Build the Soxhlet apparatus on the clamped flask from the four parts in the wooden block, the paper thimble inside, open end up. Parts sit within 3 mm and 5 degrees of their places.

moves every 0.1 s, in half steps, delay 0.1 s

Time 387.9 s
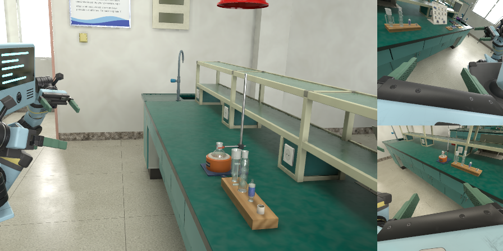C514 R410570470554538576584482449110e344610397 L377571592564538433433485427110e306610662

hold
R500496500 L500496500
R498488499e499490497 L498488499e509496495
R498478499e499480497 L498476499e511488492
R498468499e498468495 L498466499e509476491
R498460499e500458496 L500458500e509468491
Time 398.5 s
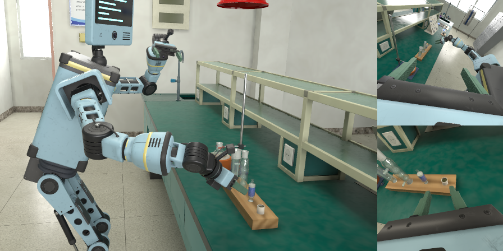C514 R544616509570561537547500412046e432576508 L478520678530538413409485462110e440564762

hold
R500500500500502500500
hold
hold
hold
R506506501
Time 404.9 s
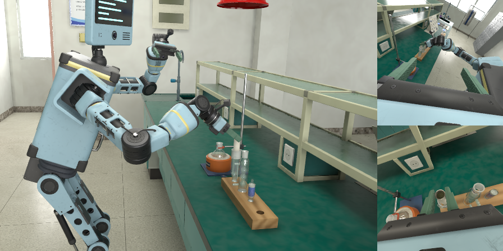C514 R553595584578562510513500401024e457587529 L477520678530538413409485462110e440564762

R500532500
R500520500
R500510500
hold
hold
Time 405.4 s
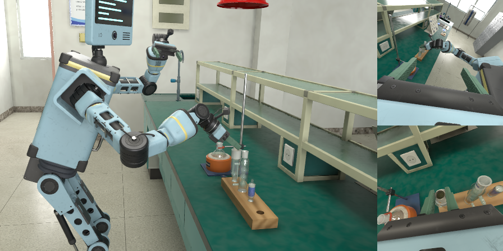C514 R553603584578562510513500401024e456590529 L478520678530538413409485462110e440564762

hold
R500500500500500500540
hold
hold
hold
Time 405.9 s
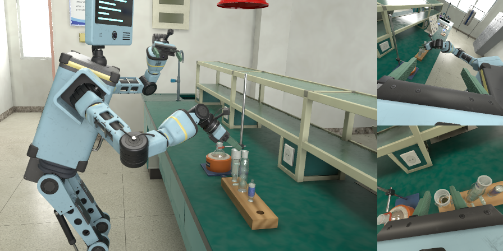C514 R553603584578562510513500401062e456590529 L478520678530538413409485462110e440564762

hold
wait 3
R503508499
R507516499499500497500
R513532502500500496500
R515544501501500494500
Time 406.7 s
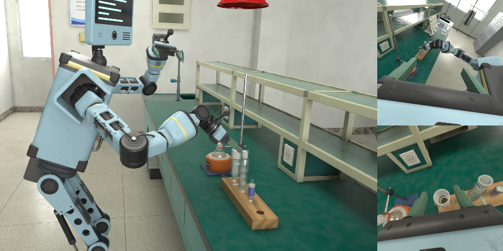C514 R553604584579561510513500401064e455590529 L477520678530538413409485462110e440564762

R513538500501500494500
R508524502
R504510502501500498500
hold
hold
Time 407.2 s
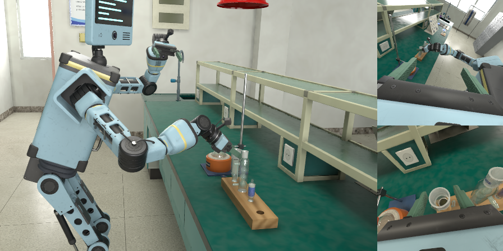C514 R556612584581558511513500401064e454594530 L478520678530538413409485462110e440564762

R501500498500500500467
hold
R500500500
hold
hold
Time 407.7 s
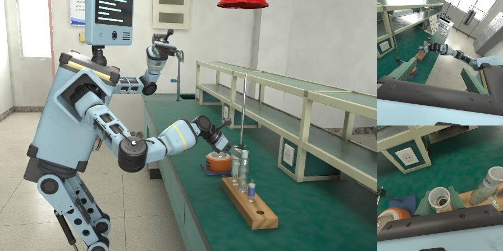C514 R556612584581558511513500401040e454594530 L478520678530538413409485462110e440564762

hold
R500492500
R500482500
R500462500
R497446501
R492436503501498498500e509472491
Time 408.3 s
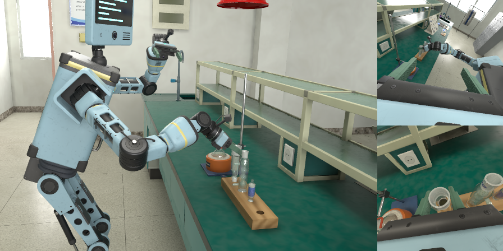C514 R556605584581558511513500401040e455592530 L478520678530538413409485462110e440564762

R479440508500494500500
R450456521500486500500
R425468531500482500500
R414468536500486500500
R414454536500492500500
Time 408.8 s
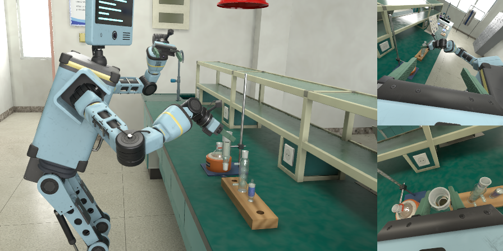C514 R544594589580558518523500403040e453587525 L478520678530538413409485462110e440564762

R413452534500494500500
R409458527500492500500
R412472518500486500500e472470466
R421484509500484500500e462464460
R443494504500488500500
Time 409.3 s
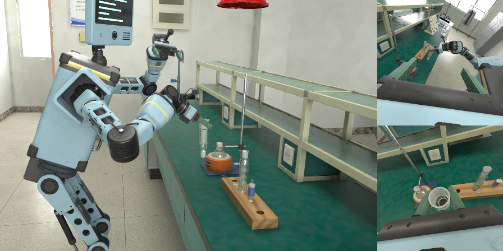C514 R520584596578557525531500405040e448582518 L478520678530538413409485462110e440564762

R468498502500492500500
hold
hold
hold
hold
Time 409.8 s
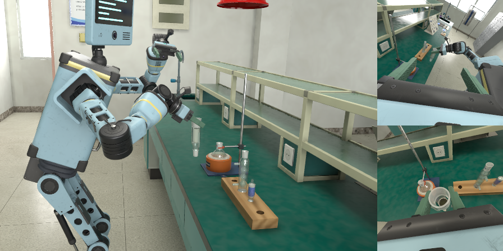C514 R514584596576558529536500407040e443578514 L478520678530538413409485462110e440564762

hold
R504498506
R510496516
R524494534
R538490554
R550486573
R554484581
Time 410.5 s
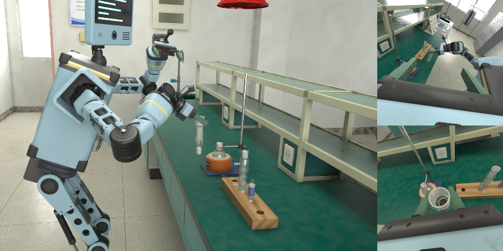C514 R519582603576558529536500407040e452583522 L477520678530538413409485462110e440564762

R557482585
R557482585
R555486584502500501500
R556490582
R550498575
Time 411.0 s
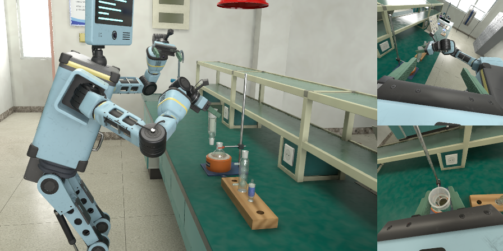C514 R535578626576558529536500407040e471586547 L478520678530538413409485462110e440564762

R543504563
R525510536
R509514513
hold
R501504498
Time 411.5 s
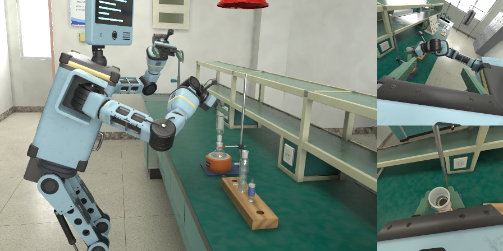C514 R544580639576557529536500407040e476585561 L478520678530538413409485462110e440564762

hold
hold
hold
R501502498
R500506500
R500510500
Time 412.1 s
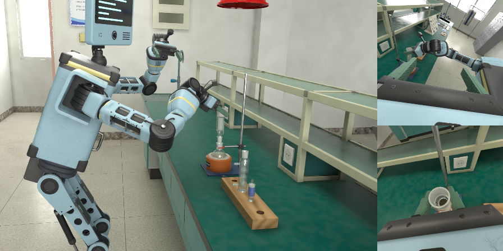C514 R544581639576557529536500407040e476586561 L478520678530538413409485462110e440564762

R500510500
R500512500
R499512502
R498510504
R498510504
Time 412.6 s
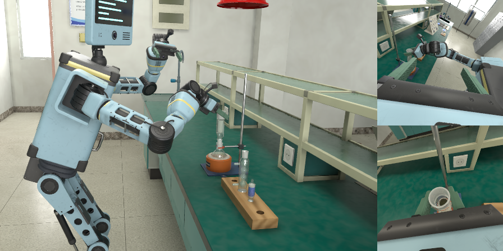C514 R544584639577557529536500407040e476587560 L478520678530538413409485462110e440564762

R498512504
R498512504
R498510504
R498510504
R498510504
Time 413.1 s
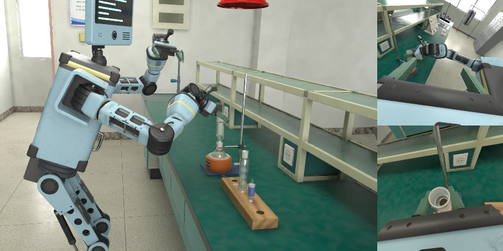C514 R544587639577557529536499407040e475589560 L478520678530538413409485462110e440564762

R498510504
R498510504
R500500500500500500500
R499500502501500503500
hold
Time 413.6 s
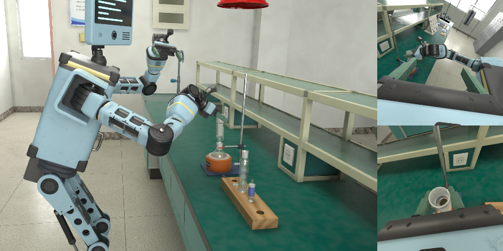C514 R544588639577557529536499407040e475589560 L478520678530538413409485462110e440564762

hold
hold
hold
R499500502502500501524
R498500504
hold
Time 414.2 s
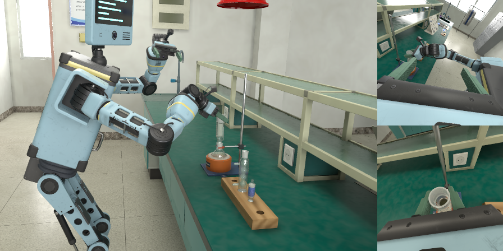C514 R544588639577557529536499407047e475589560 L478520678530538413409485462110e440564762

hold
hold
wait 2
R498500499
R493496497
R484488492
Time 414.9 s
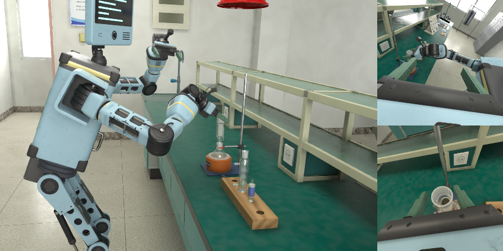C514 R543588640577557529536500407064e475589560 L478520678530538413409485462110e440564762

R465472485
R446458479500498500484
R433454468
R430460456500502500500
R430472438
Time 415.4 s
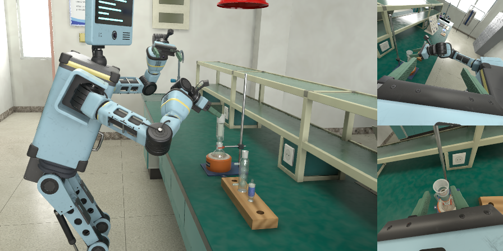C514 R533580635577557530536500407048e474587555 L478520678530538413409485462110e440564762

R434484420500504500500
R446494403500506500500
R464504399500506500500
R497518399500510500500e430488405
R533532403500512500500
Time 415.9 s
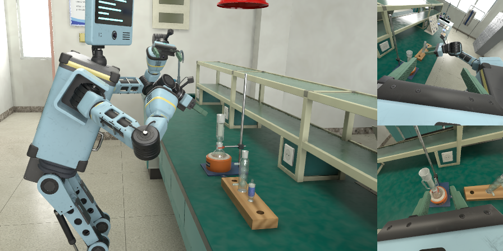C514 R517576611578556526532500405048e459585530 L477520678530538413409485462110e440564762

R558540410500514500500
R568544417501514498500
R570540418501516498500
R564538413501516498500
R558534406501518498500
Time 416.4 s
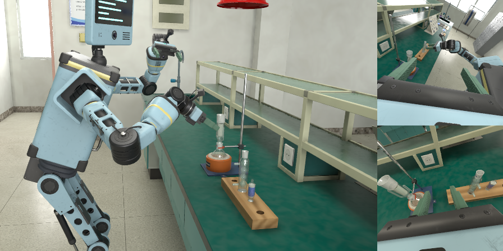C514 R533587587581556516519501402048e447584519 L478520678530538413409485462110e439564762

R551530403501518498500e472484475
R541526404501518498500e474482476
R533520414498518499500e478484481
R520512441498512499500e485490489
R509504467501506498500
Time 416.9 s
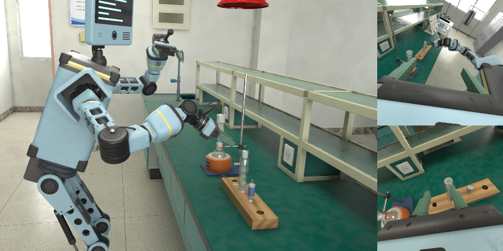C514 R544593564583555504504500400048e442581514 L478520678530538413409485462110e440564762

R502504486
R502500496500502500500
hold
hold
hold
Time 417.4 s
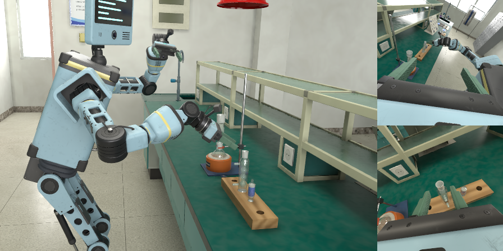C514 R545594560584555501501501400048e440580513 L478520678530538413409485462110e439564762

R504502502
R511508501
R522516500
R533524500
R539528501
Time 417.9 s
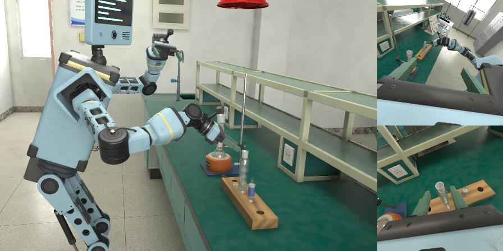C514 R550597560584555501501501400048e443583516 L477520678530538413409485462110e439564762

R542530500
R542528500
R538526500
R526520501
R513512500
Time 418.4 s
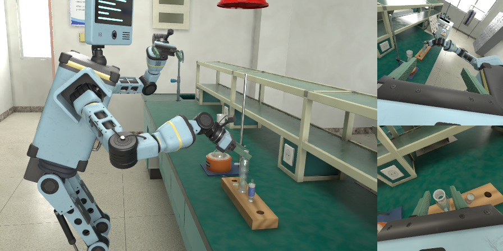C514 R560604560584555501501501400048e448588521 L478520678530538413409485462110e439564762

R505504498
hold
hold
R500500500500500500468
hold
hold
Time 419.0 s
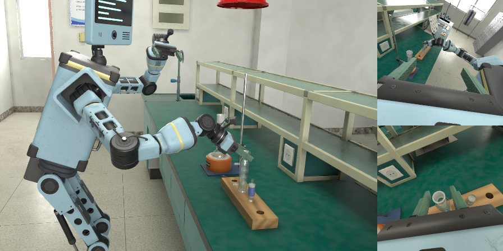C514 R561605560584554501501500400041e449589522 L478520678530538413409485462110e439564762

hold
hold
hold
R500490500
R500480500
R500458500
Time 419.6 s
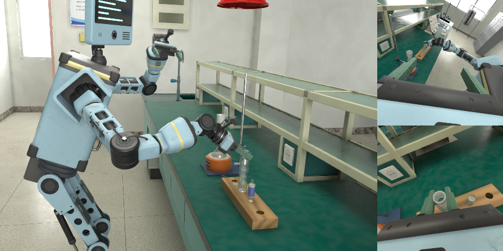C514 R561604560584554501501500400025e449589522 L478520678530538413409485462110e439564762

R499442502
R497430505
R497432512
R494434531
R491434551500498500500
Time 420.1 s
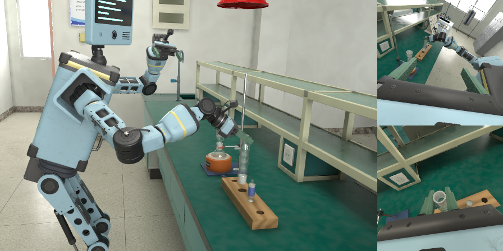C514 R560586563584554501501500400025e454583524 L478520678530538413409485462110e439564762

R483434572500496500500
R478434583500496500500
R469432583500494500500
R463428578500490500500
R457426572500486500500
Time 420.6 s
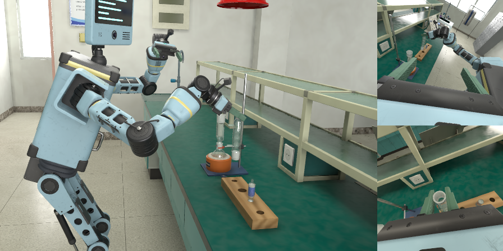C514 R554570582584555504505500400025e462581531 L478520678530538413409485462110e439564762

R453424571500486500500
R453422566500486500500
R454422569500484500500
R459426576500482500500
R466430581500482500500
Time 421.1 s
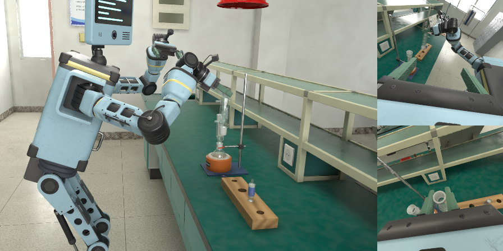C514 R542549600582555516519500402025e471572540 L478520678530538413409485462110e439564762

R476438591500482500500
R488444599501480498500
R504456604501482498500
R515468603500484500500
R527488593
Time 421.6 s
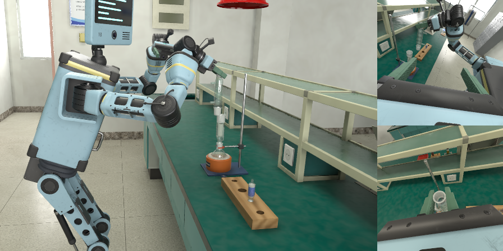C514 R539535626578555529535500406025e481562558 L478520678530538413409485462110e439564762

R533504574
R524516543
R509518513
R502512501
hold
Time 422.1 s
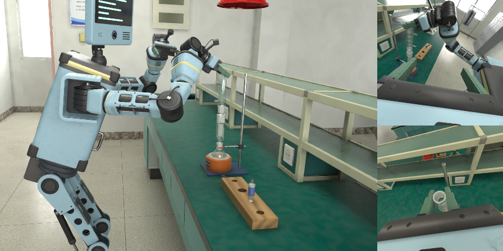C514 R544537639578555531537500407025e484560570 L478520678530538413409485462110e439564762

hold
hold
R499502497
R499504497
R501506498
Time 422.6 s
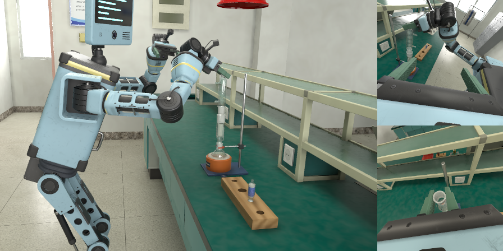C514 R544537639578555531537500407025e483560570 L478520678530538413409485462110e439564762

R500508500
R500510500
R500510500
R500510500
R500510500
